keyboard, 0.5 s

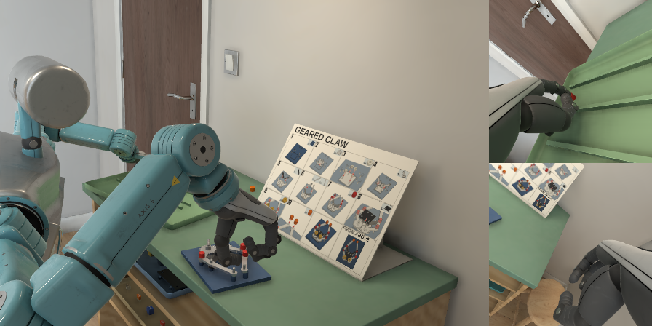R 21 367 654, 0 100 0, 90 0 44, 8, tips 18 30 107, 18 63 108, 6 43 74. L -329 566 1564, 1 98 22, -3 22 -98, 0, tips 33 -78 94, 29 -113 120, 5 -40 64. Base. Camera 574, 1 30 95, 100 -5 0

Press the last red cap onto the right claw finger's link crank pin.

L> d2 r50 s6 index 0 -1 -1
